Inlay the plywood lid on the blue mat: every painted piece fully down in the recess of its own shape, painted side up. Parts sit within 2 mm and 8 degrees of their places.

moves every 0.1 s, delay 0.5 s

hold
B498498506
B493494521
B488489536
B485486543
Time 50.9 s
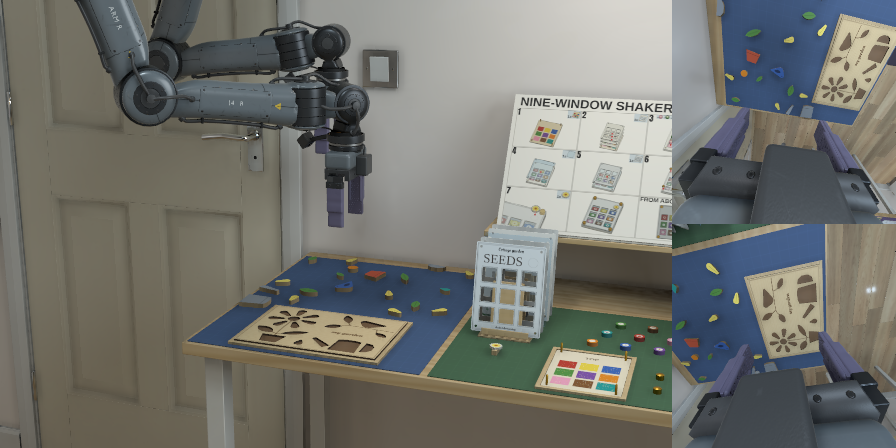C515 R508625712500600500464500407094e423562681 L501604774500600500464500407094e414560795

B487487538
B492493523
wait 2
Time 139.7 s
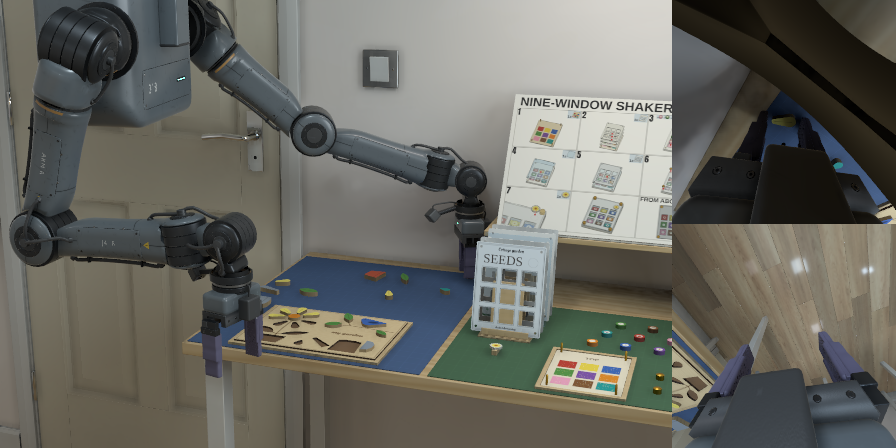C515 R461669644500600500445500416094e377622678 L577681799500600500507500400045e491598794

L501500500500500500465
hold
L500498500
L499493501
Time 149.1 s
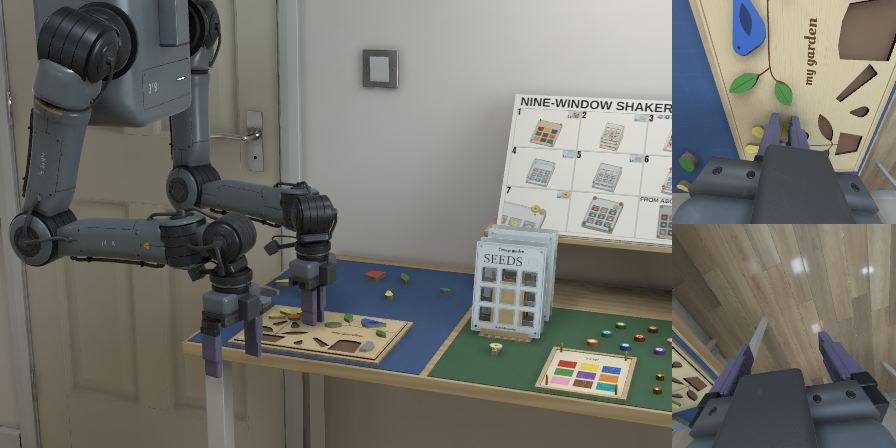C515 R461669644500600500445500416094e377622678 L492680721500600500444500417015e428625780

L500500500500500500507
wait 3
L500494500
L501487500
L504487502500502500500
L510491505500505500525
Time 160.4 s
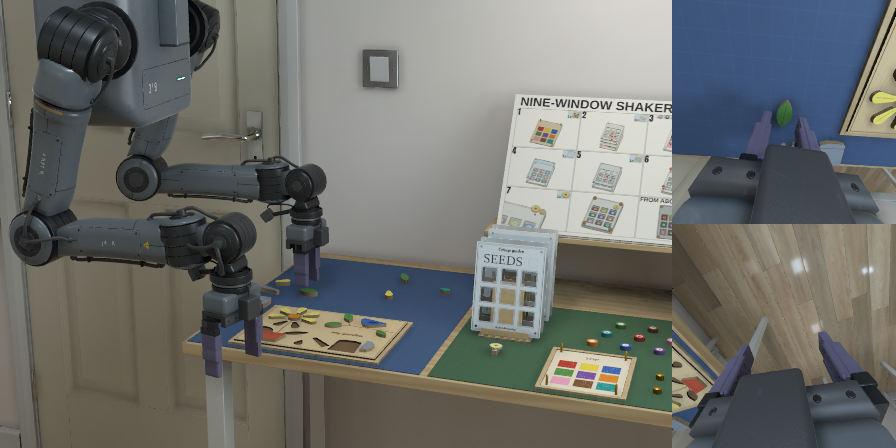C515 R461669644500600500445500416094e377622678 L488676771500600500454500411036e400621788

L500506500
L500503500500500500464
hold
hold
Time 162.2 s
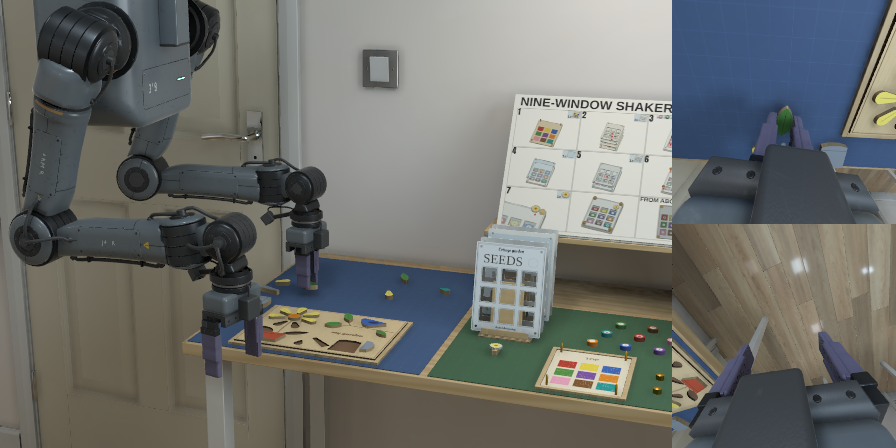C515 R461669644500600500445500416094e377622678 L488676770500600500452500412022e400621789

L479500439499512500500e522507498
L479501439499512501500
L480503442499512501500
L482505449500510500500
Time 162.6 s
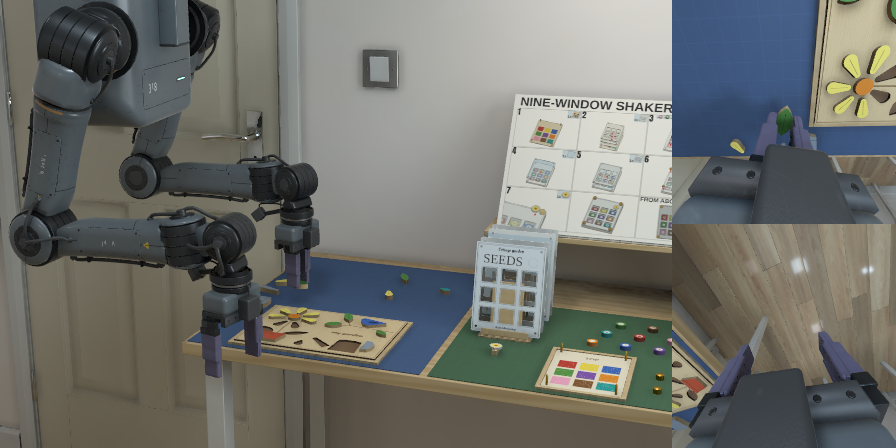C515 R461669644500600500445500416094e377622678 L482672755500600501443501418022e401621793

L488508464500507500500
L493510478499505500500
L497508489
L499506497
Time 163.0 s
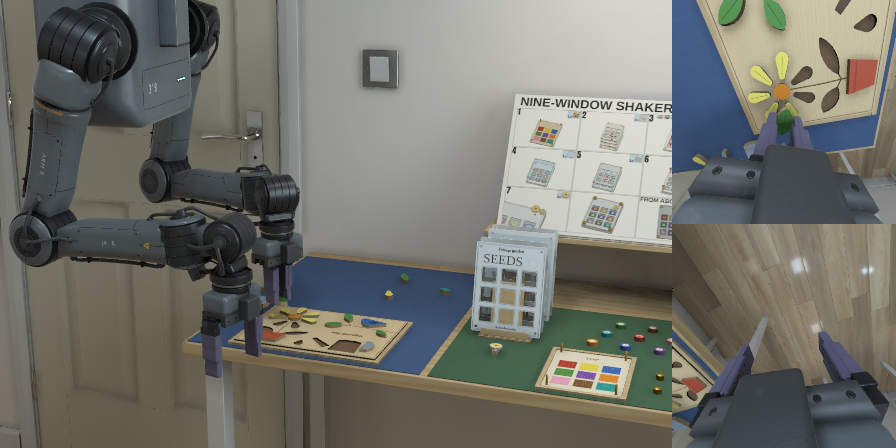C515 R461669644500600500445500416094e377622678 L473672729500600500429500430022e411624794

hold
hold
hold
L500502499
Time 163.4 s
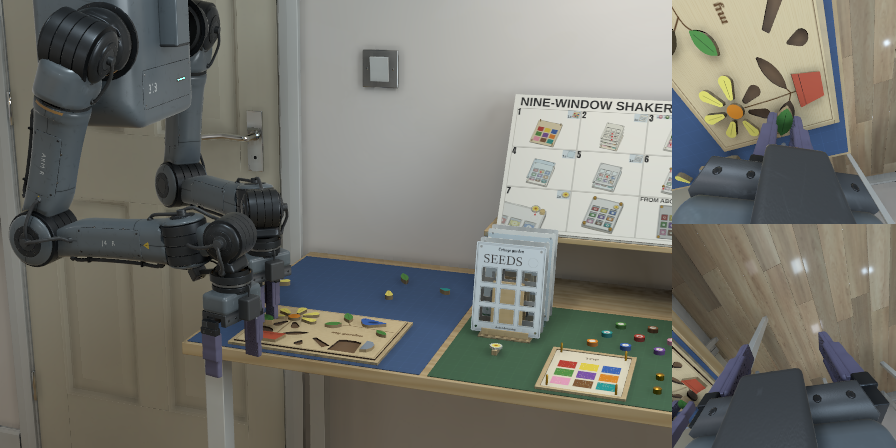C515 R461669644500600500445500416094e377622678 L469676715500600500422501437022e420625790

L500503499
L501504500
L501505500
L500505500
L499504500
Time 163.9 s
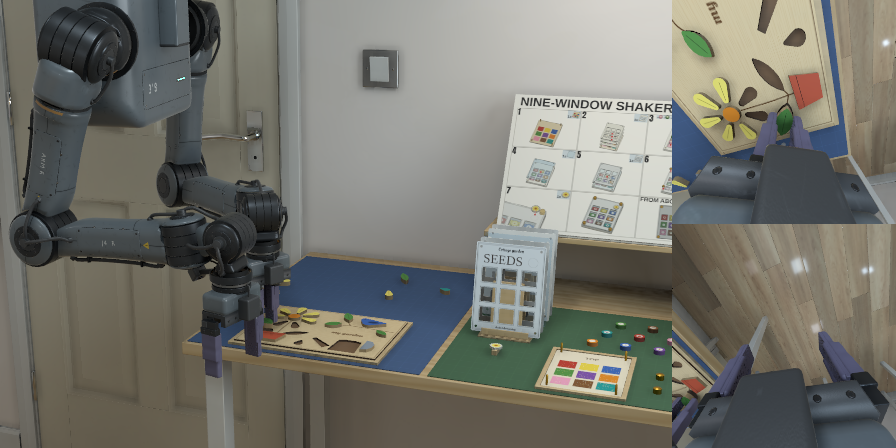C515 R461669644500600500445500416094e377622678 L469677715500600500422500437022e421625790

L500503500
hold
hold
L500499500
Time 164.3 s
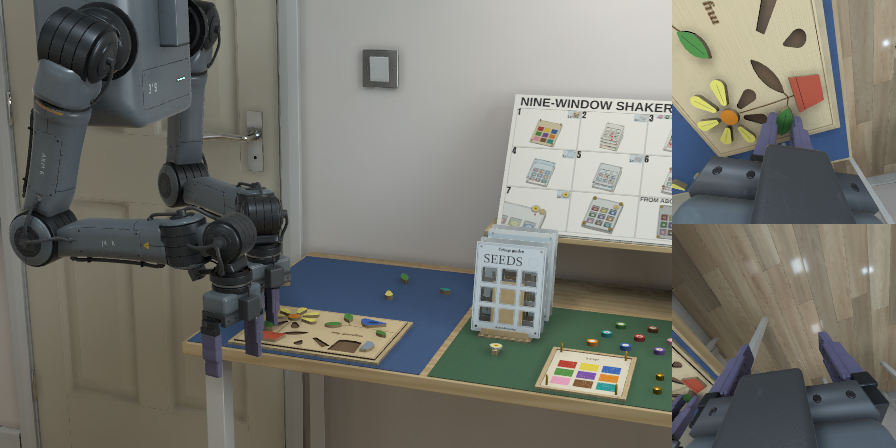C515 R461669644500600500445500416094e377622678 L469679714500600500422500437022e421625790

L500495500
L500494500
L500496500
hold
hold
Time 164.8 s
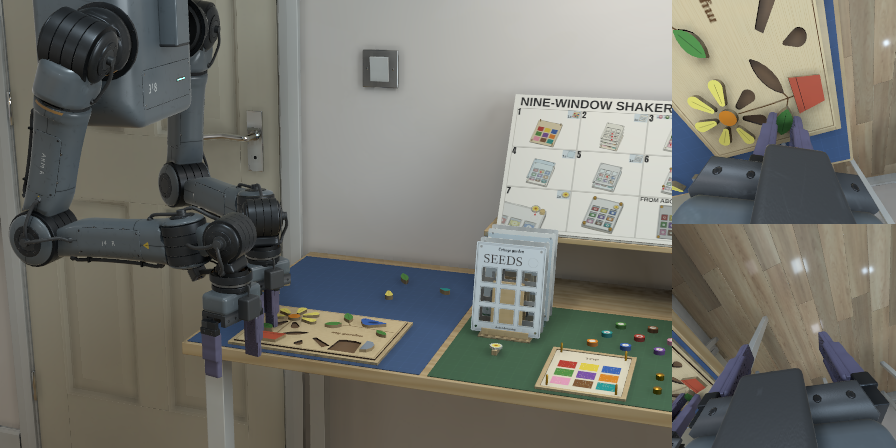C515 R461669644500600500445500416094e377622678 L469679715500600500422500437022e422625790

hold
L500501500500501500500
L500502500
L500503500
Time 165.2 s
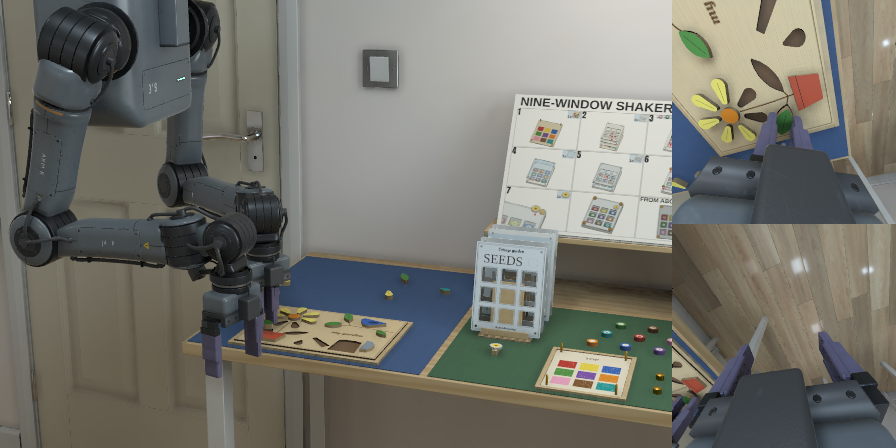C515 R461669644500600500445500416094e377622678 L469678715500600500422500437022e421625790

L500504500
L500505501
L500504501
L500502500
hold
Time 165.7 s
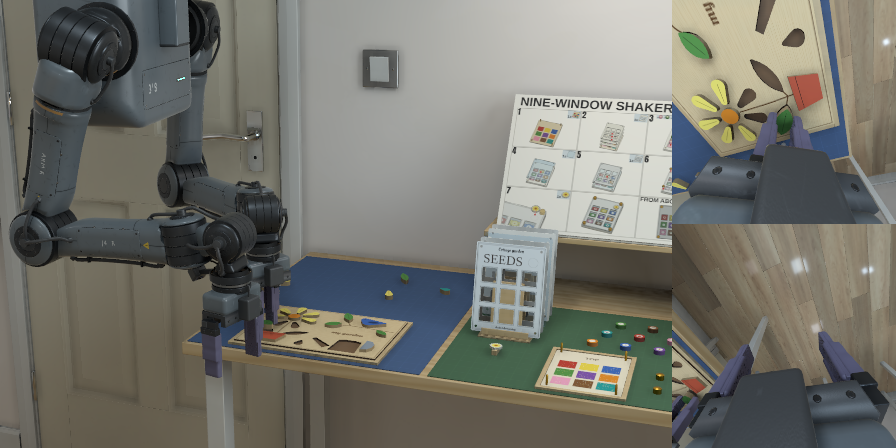C515 R461669644500600500445500416094e377622678 L469678714500600500422500438022e421625790

hold
L500500500
hold
hold
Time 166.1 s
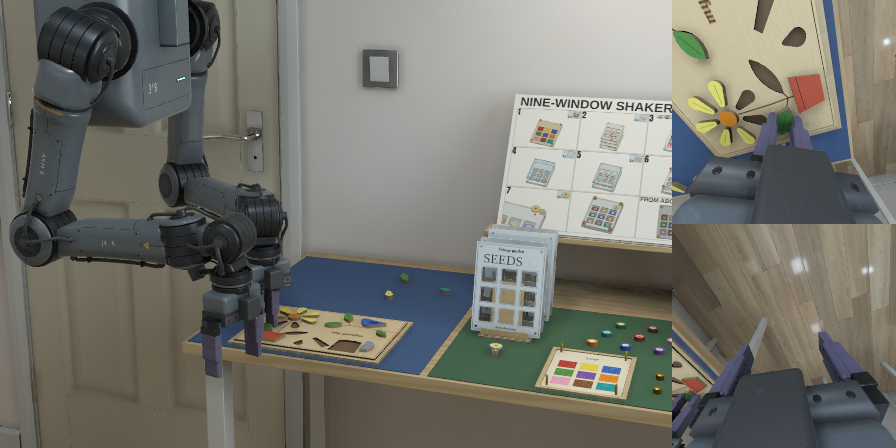C515 R461669644500600500445500416094e377622678 L469679715500600500422500438022e422625790

hold
L500500500500500500510
L500500500500500500507
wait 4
L500497500
L500491500
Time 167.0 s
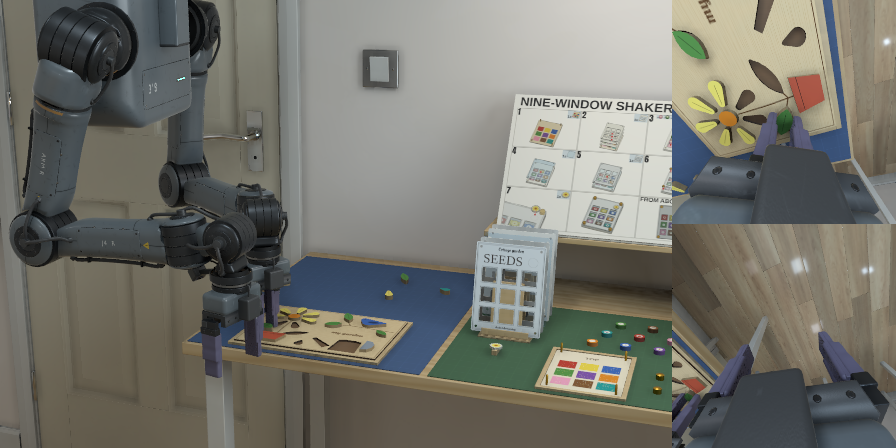C515 R461669644500600500445500416094e377622678 L469679715500600500422500438022e422625790

L500486500500500500508
L500487500
L500491500
L500496500
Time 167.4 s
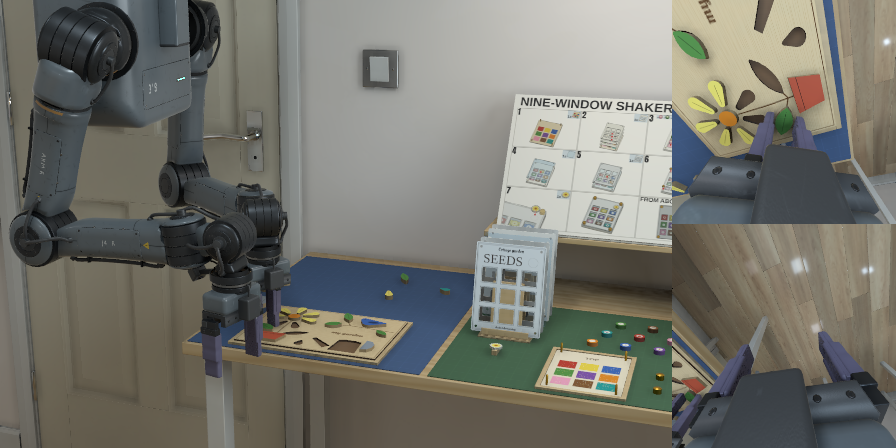C515 R461669644500600500445500416094e377622678 L469679715500600500422500438029e421625790

hold
hold
hold
hold
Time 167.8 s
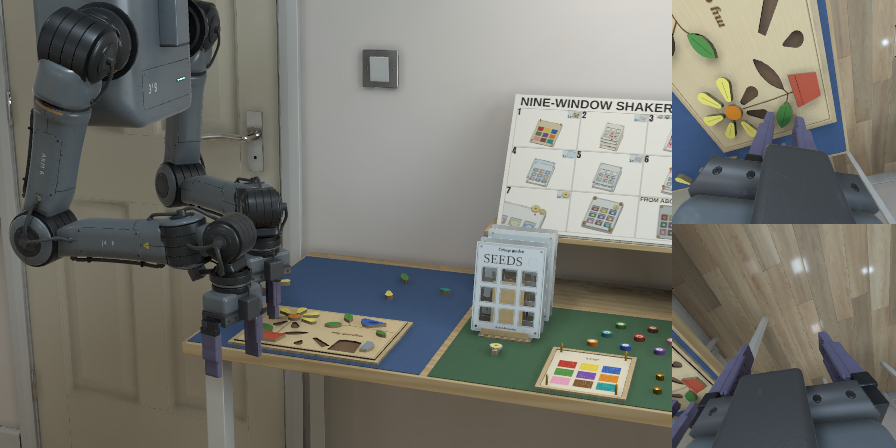C515 R461669644500600500445500416094e377622678 L469674715500600500422500438034e420625789

L500499506500495500524
L500499513500489500500
L499500525500480501500
L500500536500470500500
L499500547500461500500
L500500553500456500500
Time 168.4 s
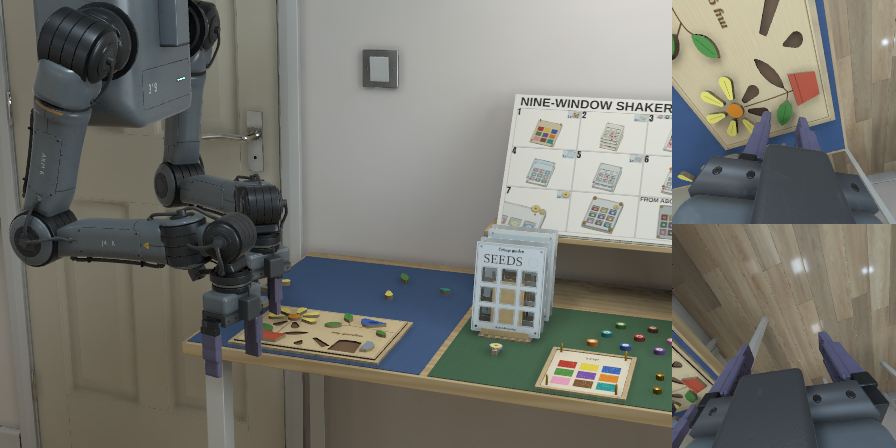C515 R461669644500600500445500416094e377622678 L469674715500600500422500438037e419625789

L499501555500453500500
L499500554500453500500
L500500555501454500500
L500500554501455500500
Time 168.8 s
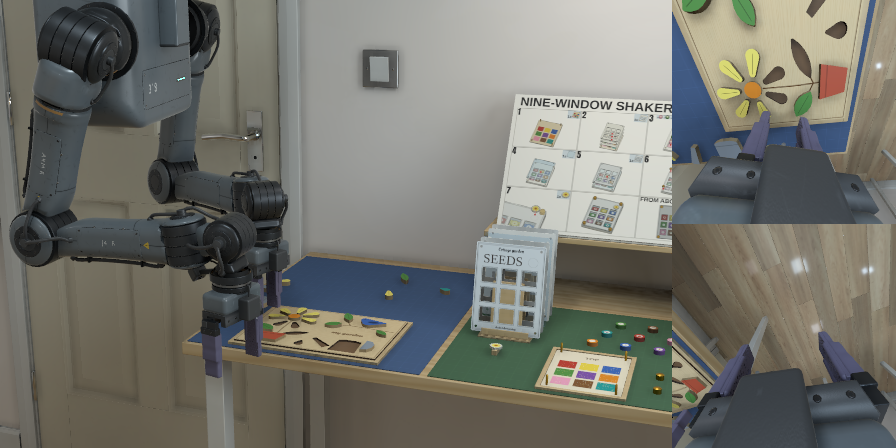C515 R461669644500600500445500416094e377622678 L468673725500600500444500417047e414624796

L500501548500459499500
L499503540501465500500
L500503528501476500500
L501503517500486500500
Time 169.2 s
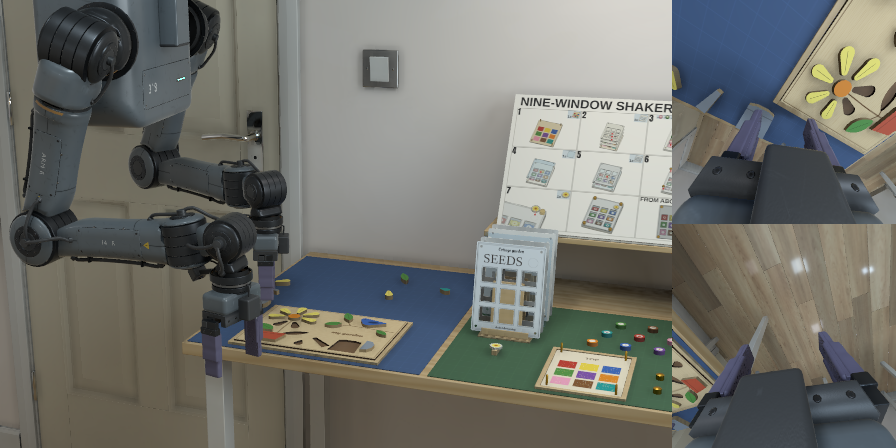C515 R461669644500600500445500416094e377622678 L468673749500600499511499401061e401618810

L500504507500494500500
L500505501
hold
hold
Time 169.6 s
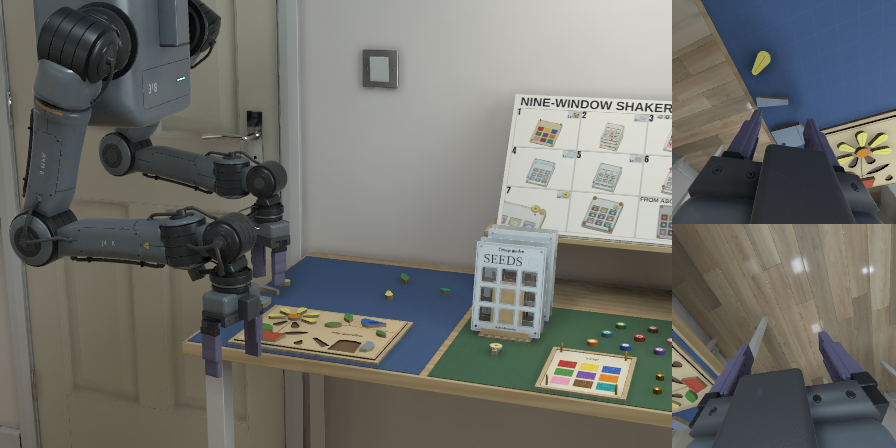C515 R460669644500600500445500416094e377622678 L467674770500600500567500425061e386611808

hold
L500506500
L500512501
L500512500
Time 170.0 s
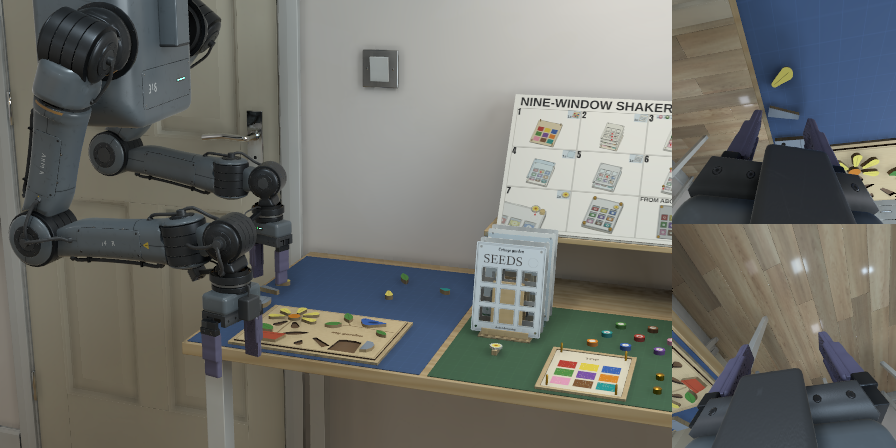C515 R461669644500600500445500416094e377622678 L467676775500600500576500435061e383611805

L500510500
L500506500
L500503500500499500460
L500501500500499500460
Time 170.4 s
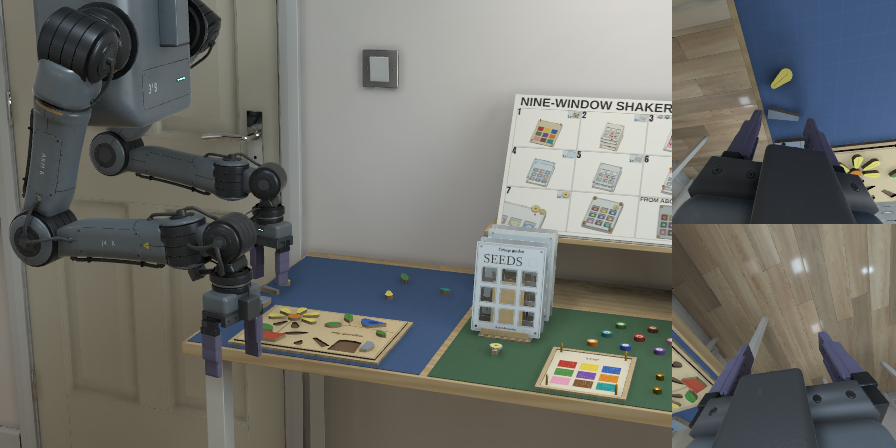C515 R461669644500600500445500416094e377622678 L467677775500600500576500435061e383611804

L500500500500500500460
hold
L500500500500500500460
L500500500500500500490
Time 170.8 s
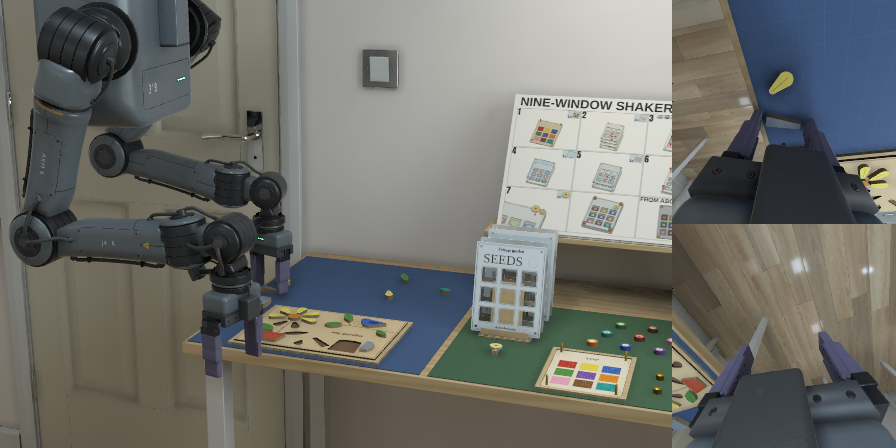C515 R461669644500600500445500416094e377622678 L468681775500600500576500435061e383611803

L500500500500500500490
L500500500500500500490
hold
Le505501507
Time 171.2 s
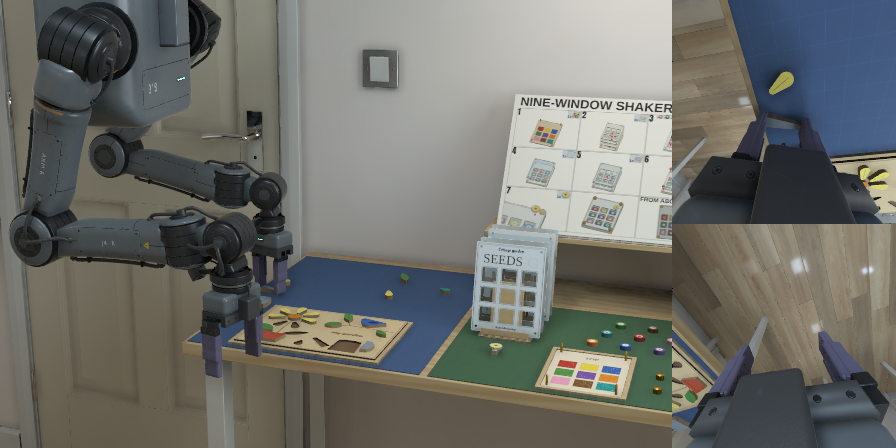C515 R461669644500600500445500416094e377622678 L468681775500600500576500435047e383611803

Le507502509
Le510503511
L500498500e513504514
L500490500
L499483500
L500486501501503500500
L500492500500506500500
L500495496500511500500
L500495495500516500500
L501495496500522500500
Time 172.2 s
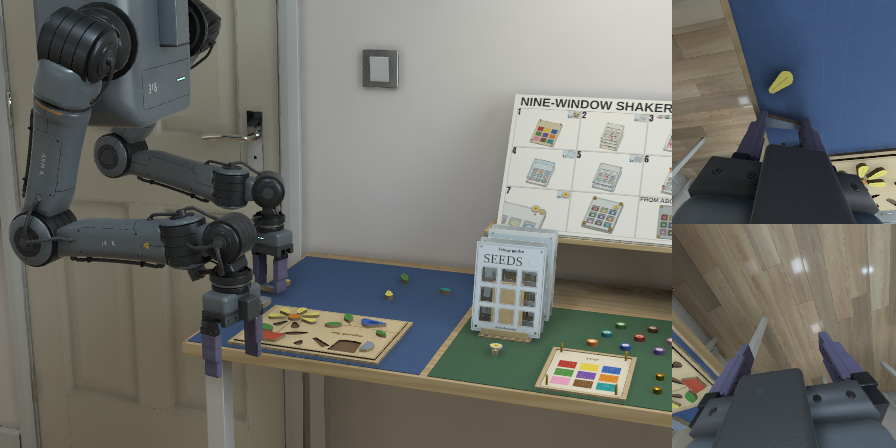C515 R461669644500600500445500416094e377622678 L468679774500600499576500435047e386612806

L501496494500527500500
L501496491500533500500
L502496490500538500500
L503498487499542500500
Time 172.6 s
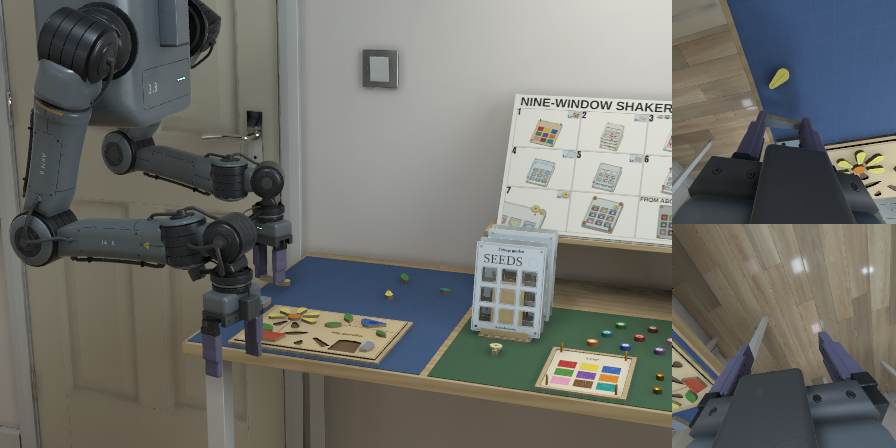C515 R461669644500600500445500416094e377622678 L467674774500600500567500426047e389611814

L505499483499545500500
L506500479500546500500
L507500476500547500500
L509500473500547500500
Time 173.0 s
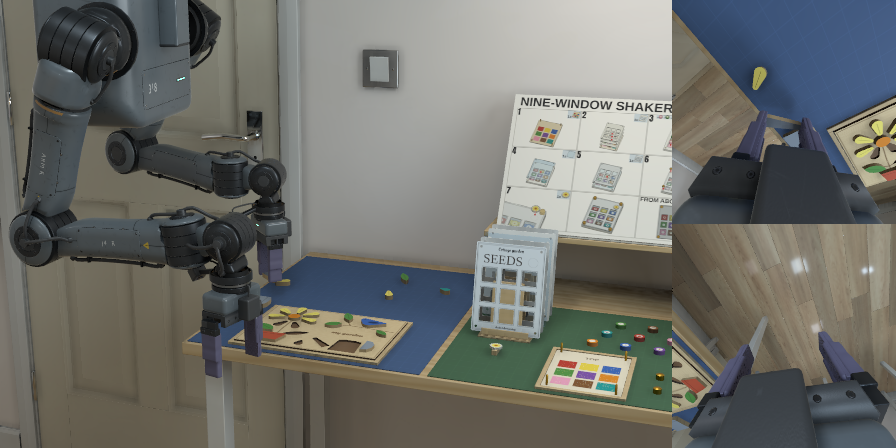C515 R461669644500600500445500416094e377622678 L468672771500600500528500404047e390612814

L511500468500547500500
L513500463500547500500
L514500459500546500500
L515500456500546500500
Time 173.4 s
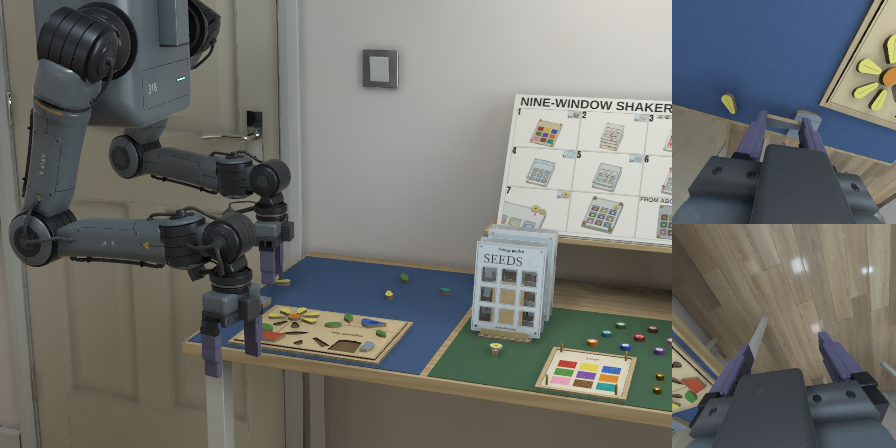C515 R461669644500600500445500416094e377622678 L470672764500600500469500405047e393614812

L517499452499547501500
L519499448499547501500
L521500446500546500500
L521502448500543499500
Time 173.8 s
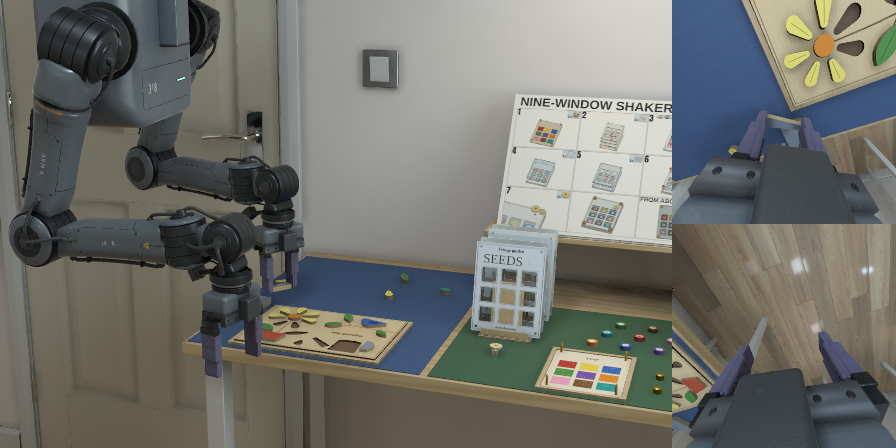C515 R461669644500600500445500416094e377622678 L476672748500600500409500457047e406621803

L519503451499539500500
L516503456499534500500
L514503462499528500500
L511504471500522500500
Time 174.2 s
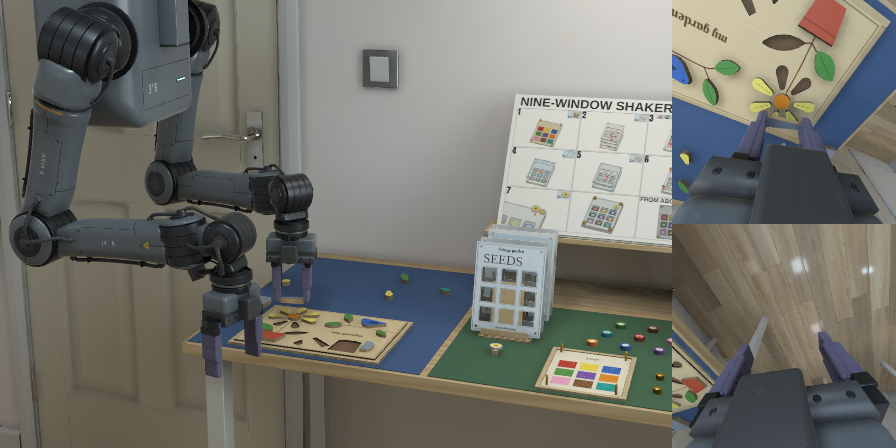C515 R461669644500600500445500416094e377622678 L482672730499600500402499519047e417625790

L508505478500517500500
L506505485499512500500
L504504491499507500500
L501505496
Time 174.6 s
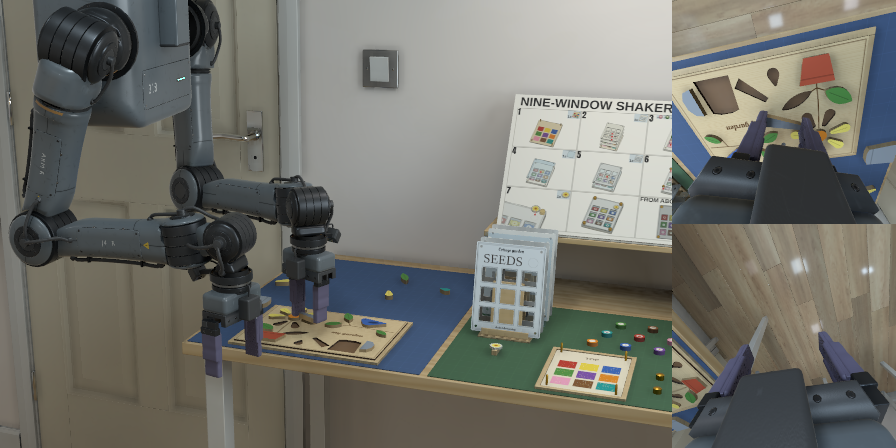C515 R461669644500600500445500416094e377622678 L491673708500600500430500572047e432625774

L500505499
hold
hold
L500500500
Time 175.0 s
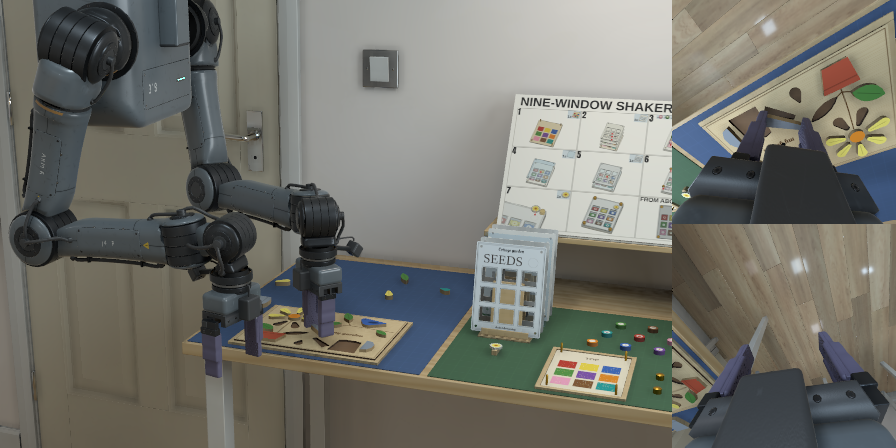C515 R461669644500600500445500416094e377622678 L495675698500600500453500588047e441622766

L499502500
L499504500
L499505500
L500505500
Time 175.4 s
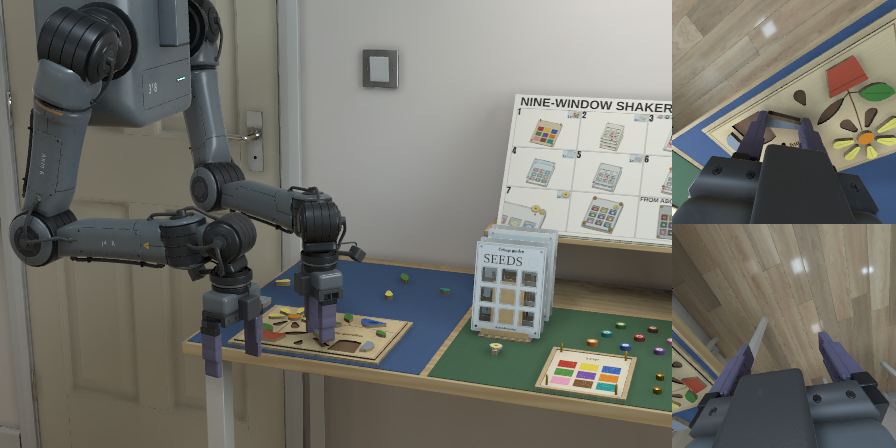C515 R461669644500600500445500416094e377622678 L496677696500600500455500589047e442622766

L500504500
L500504500
hold
hold
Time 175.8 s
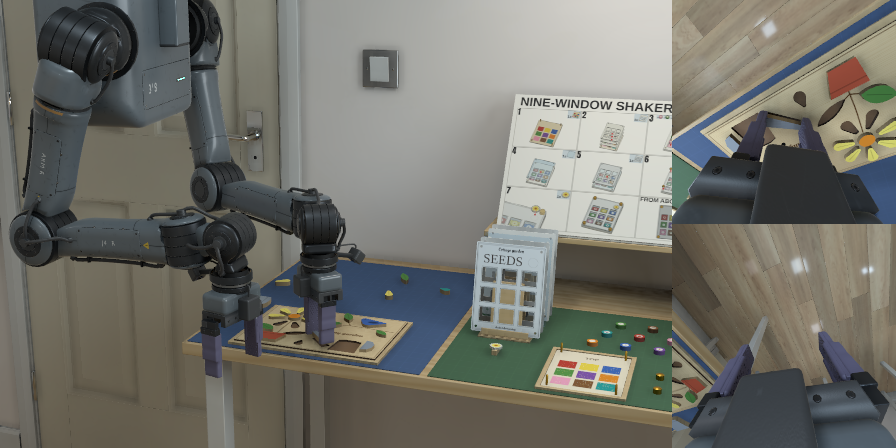C515 R461669644500600500445500416094e377622678 L495678696500600500455500589047e442622767

L500501501500500500510
L500501501500500500506
hold
hold
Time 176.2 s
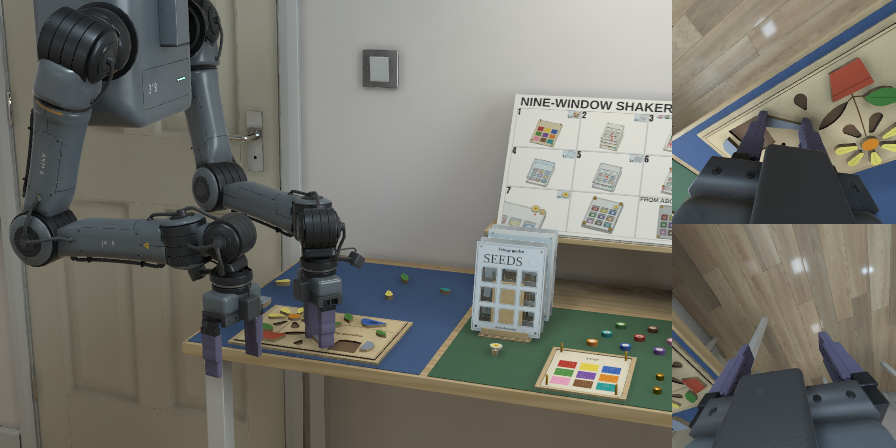C515 R461669644500600500445500416094e377622678 L495680696500600500455500589047e443622767

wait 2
L500499500
L500492500
L501485501
L504486506500498500500
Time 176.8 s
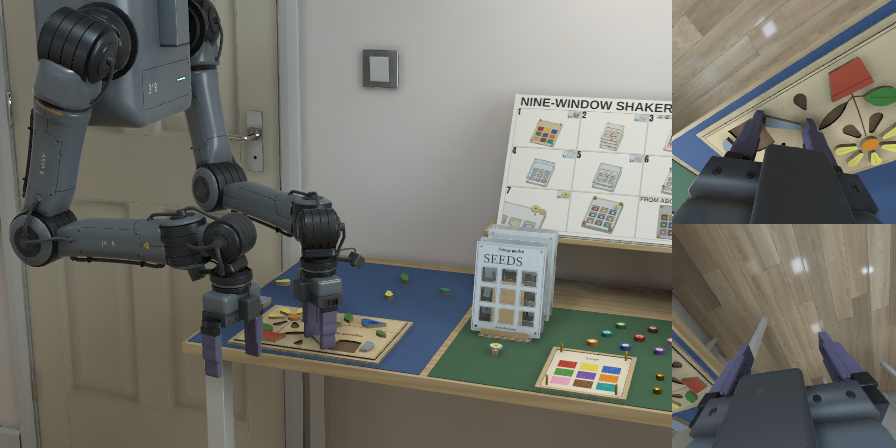C515 R461669644500600500445500416094e377622678 L495680697500600500455500589053e443622767

L507491513500494500477
L514495527501487500500
L522496539501481500500
L528497550500477500500
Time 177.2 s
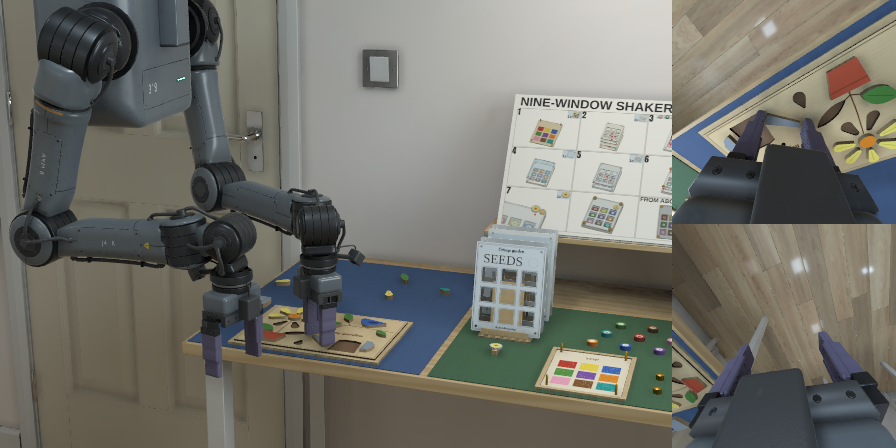C515 R461669644500600500445500416094e377622678 L495677697500600500455500589053e442622767

L532499557500473500500
L533500561500472500500
L534500561500472500500
L534500560501471500500
